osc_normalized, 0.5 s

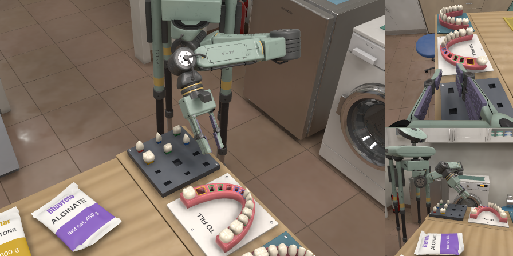R 718 99 88, 62 39 -68, 54 -84 0, 31. Base. Camera 1604 106 933, -75 -5 -66, -8 100 1

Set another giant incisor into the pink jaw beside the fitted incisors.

[-0.493, -0.428, -0.116, -0.016, 0.016, 0.128, 0.48, 0.000, 0.000, 0.000]
